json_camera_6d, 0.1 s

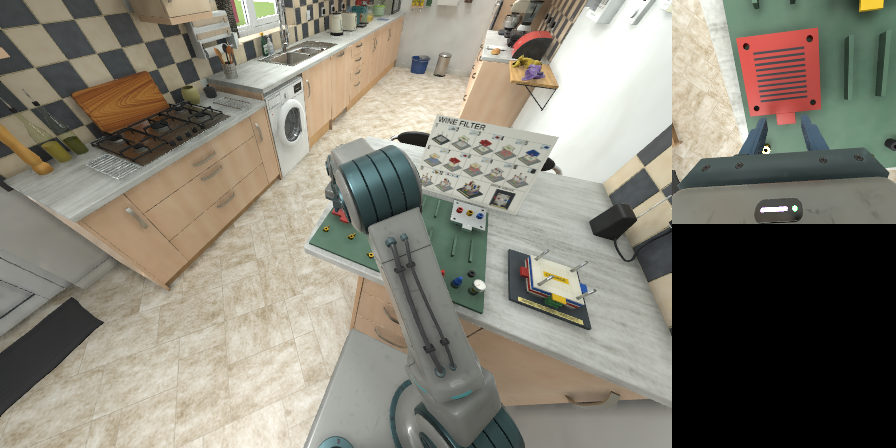R 31 -47 819, 8 52 85, 89 34 -30, 48. Base. Camera 669, 0 -65 -76
{"arm": {"position": [0.031, -0.047, 0.819], "rotation": [0.446, -0.780, 0.439, 0.891, 0.341, -0.298], "gripper": 0.048}, "base": [0.000, 0.000, 0.000]}

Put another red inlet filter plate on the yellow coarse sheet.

{"arm": {"position": [0.031, -0.035, 0.827], "rotation": [0.434, -0.788, 0.436, 0.897, 0.335, -0.288], "gripper": 0.048}, "base": [0.000, 0.000, 0.000]}
